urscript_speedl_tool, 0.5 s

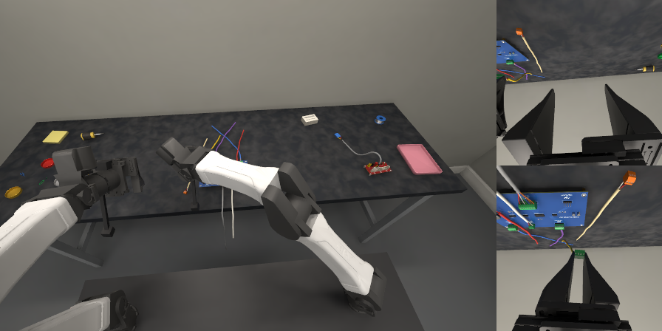R -179 594 441, -9 63 77, -99 -10 -3, 14. L -366 537 341, -7 64 77, -100 0 -9, 75. Head -5 52. Camera 1499, 0 79 61, 100 0 0

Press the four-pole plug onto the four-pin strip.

speedl(in_tool([0.090, -0.038, 0.090, 0.08, 0.17, -0.23]), a=5) # right
rq_move(242) # right
speedl(in_tool([0.000, 0.000, 0.000, 0.00, 0.00, 0.00]), a=5) # left
rq_move(0) # left
set_head([0.00, 0.00])
